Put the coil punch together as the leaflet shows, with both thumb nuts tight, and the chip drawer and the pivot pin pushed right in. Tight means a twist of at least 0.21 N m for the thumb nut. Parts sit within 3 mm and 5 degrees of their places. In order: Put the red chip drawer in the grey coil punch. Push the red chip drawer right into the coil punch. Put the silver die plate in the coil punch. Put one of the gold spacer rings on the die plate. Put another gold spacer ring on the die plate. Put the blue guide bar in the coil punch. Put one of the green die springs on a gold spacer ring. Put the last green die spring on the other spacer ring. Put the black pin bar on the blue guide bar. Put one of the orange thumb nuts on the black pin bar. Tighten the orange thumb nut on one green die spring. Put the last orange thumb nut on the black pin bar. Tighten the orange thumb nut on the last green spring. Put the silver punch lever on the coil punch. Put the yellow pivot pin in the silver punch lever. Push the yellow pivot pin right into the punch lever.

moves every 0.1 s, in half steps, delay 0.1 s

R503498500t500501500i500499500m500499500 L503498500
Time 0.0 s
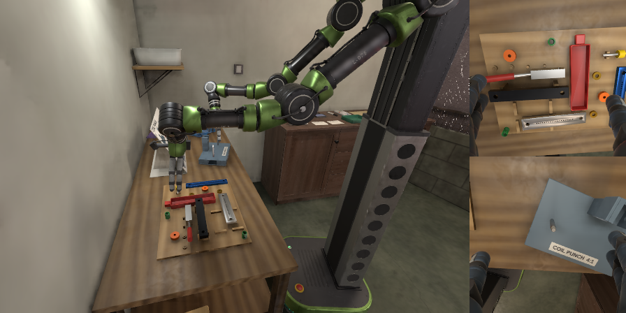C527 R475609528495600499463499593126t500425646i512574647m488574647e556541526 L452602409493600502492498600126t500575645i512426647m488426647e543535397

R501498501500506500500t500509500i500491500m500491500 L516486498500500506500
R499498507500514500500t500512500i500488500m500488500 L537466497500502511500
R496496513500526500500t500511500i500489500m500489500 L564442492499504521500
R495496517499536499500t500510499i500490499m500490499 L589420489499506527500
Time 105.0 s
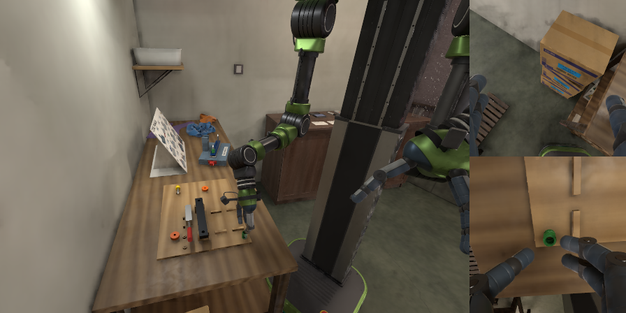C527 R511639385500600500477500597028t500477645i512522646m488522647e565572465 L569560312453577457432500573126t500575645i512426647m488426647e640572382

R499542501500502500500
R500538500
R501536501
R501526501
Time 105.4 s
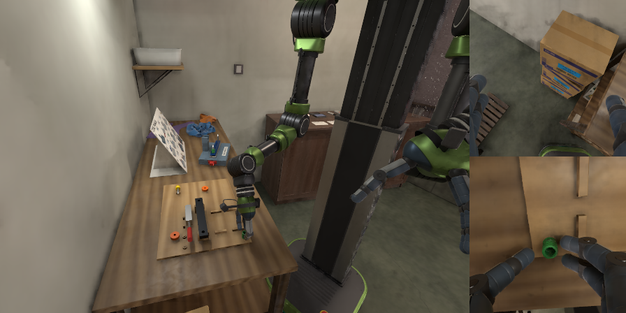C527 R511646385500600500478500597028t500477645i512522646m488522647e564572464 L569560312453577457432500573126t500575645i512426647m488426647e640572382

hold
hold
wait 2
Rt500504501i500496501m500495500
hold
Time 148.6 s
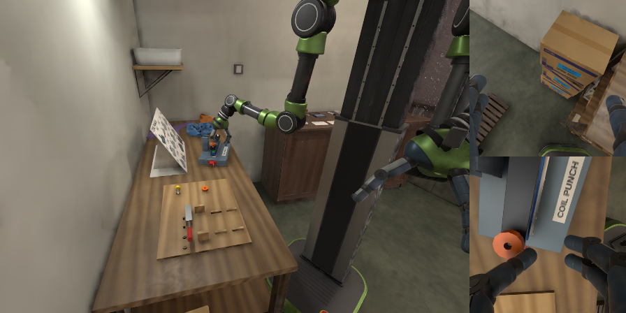C527 R481623526500600500597500524029t500480644i512526646m488526646e562572474 L570560312453577457432500573126t500575645i512426647m488426647e640572381

R440504525t500492501
R463502553t500491502
R490500568t500493501
R526500559t500497501
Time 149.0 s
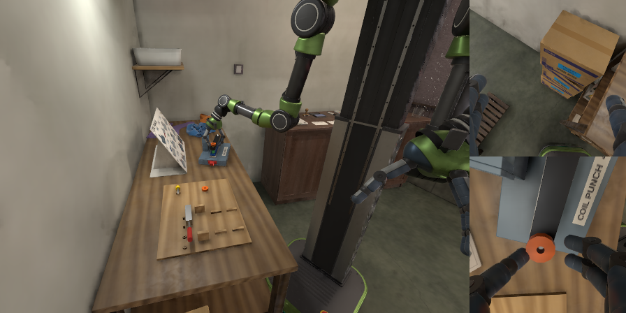C527 R474624531500600500597500525040t500469646i512526646m488526646e556571479 L568560312453577457432500573126t500575645i512426647m488426647e640572381

R550500537t500501500
R559498505
R559498474t500504499
R540500447t500506499
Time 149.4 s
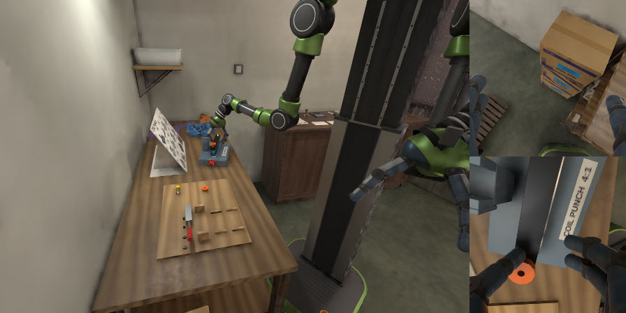C527 R481624537499600501597500523043t500466646i512526646m488526646e559571478 L568560313453577457432500574126t500575645i512426647m488426647e640572382

R516500426t500508499
R483500425t500503500
R453500451t500496501
R438502490t500494502
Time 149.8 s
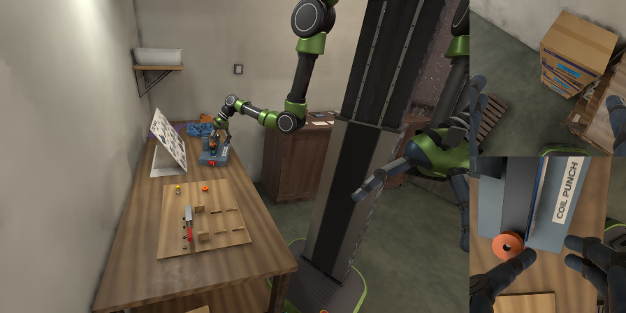C527 R482623527500600500597500524030t500479644i512526646m488526646e563572474 L570560312453577457432500573126t500575645i512426647m488426647e640572381

R438504524t500492502
R460502553t500491502
R487500568t500493501
R524500559
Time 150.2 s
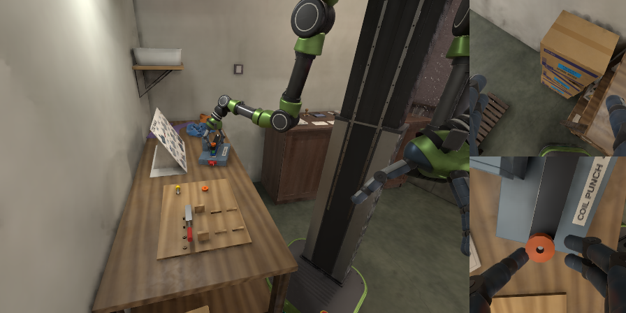C527 R474624531500600500597500525040t500469646i512526646m488526646e556571479 L568560312453577457432500573126t500575645i512426647m488426647e640572381

R550498537
R561498503t500502500
R559498474t500503500
R539500446t500506499
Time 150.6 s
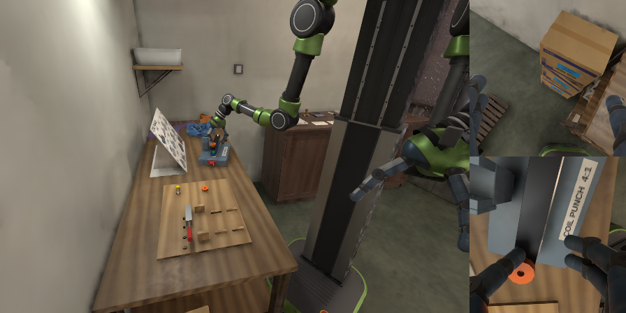C527 R481624537499600501597500523043t500466647i512526646m488526646e559571478 L568560313453577457432500574126t500575645i512426647m488426647e640572382

R516502426t500507499
R482500427t500502499
R453500451t500495501
R438502490t500494501
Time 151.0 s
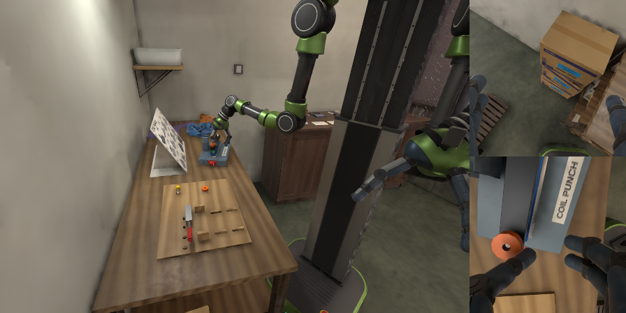C527 R482624526500600500597500524030t500479644i512526646m488526646e563572474 L570560312453577457432500573126t500575645i512426647m488426647e640572381

R435504521t500492502
R450504529t500492502
R468502525t500494501
R486500512t500497501
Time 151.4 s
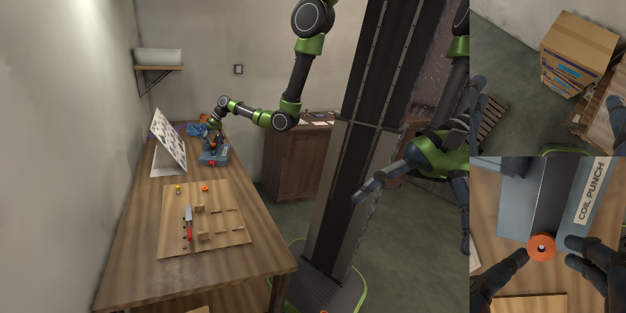C527 R473625529500600500597500524039t500470646i512526646m488526646e557571478 L568560312453577457432500573126t500575645i512426647m488426647e640572381

Rt500501500
hold
Rt500503499
hold
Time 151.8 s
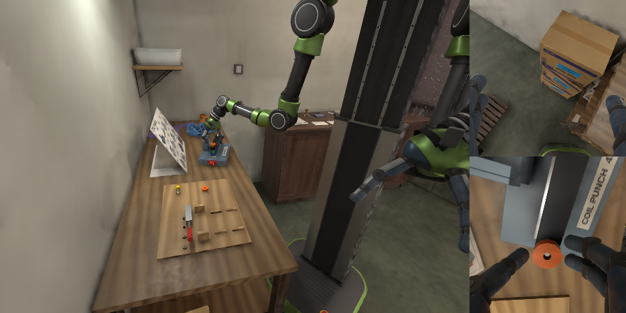C527 R472625529500600500597500524038t500471646i512526646m488526646e556571479 L569560312453577457432500573126t500575645i512426647m488426647e640572381

hold
R504498501
R509496506
R513496524
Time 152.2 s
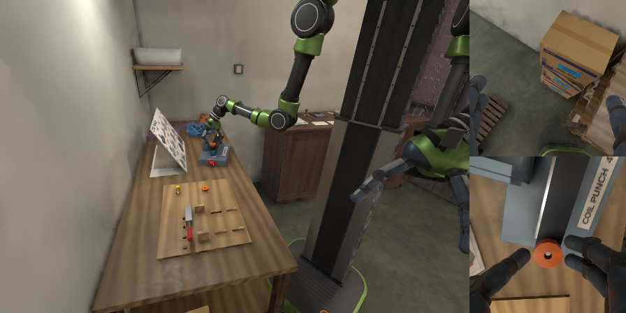C527 R473624530500600500597500524037t500472645i512526646m488526646e556571479 L569560313453577457432500573126t500575645i512426647m488426647e640572381

R520496542
R538498545
R556498534
R564500506t500502500
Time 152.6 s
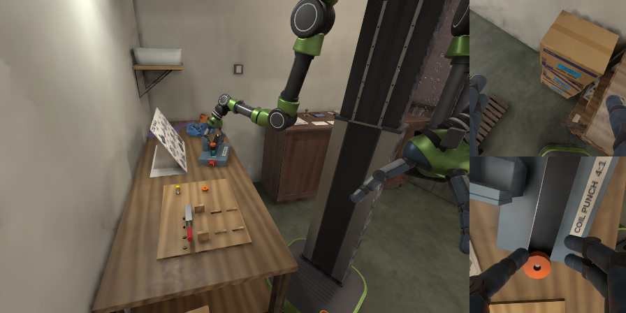C527 R476624535500600500597500524041t500468646i512526646m488526646e556571480 L568560312453577457432500573126t500575645i512426647m488426647e640572381

R563500475t500505499
R543500447t500507499
R517502425
R480500431t500500501
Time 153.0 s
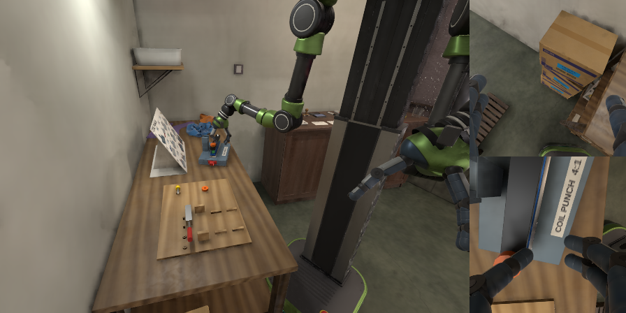C527 R484624532500600500597500523031t500478644i512526646m488526646e562572475 L569560313453577456432500573126t500575645i512426647m488426647e640572382

R451500453t500496501
R436502491t500494502
R438502524t500493502
R461502552t500492502
